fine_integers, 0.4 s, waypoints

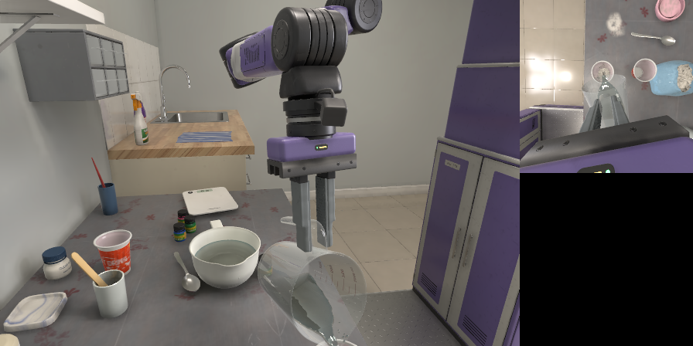R 565 554 236, -4 15 -99, 97 26 0, 22. Camera 686 922 457, -11 -94 -31, -99 12 -1
56513,55369,23572,-18353,-23955,-1400,2190

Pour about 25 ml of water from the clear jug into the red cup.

56452,55505,23699,-18414,-24047,-1319,0
